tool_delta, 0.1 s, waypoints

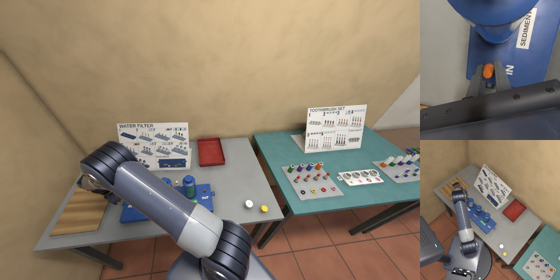R -407 734 382, 29 94 17, 51 0 -86, 18. Base. Camera 790, 0 67 74, 100 0 0

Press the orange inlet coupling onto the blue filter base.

R498499504499501502482 B500499500
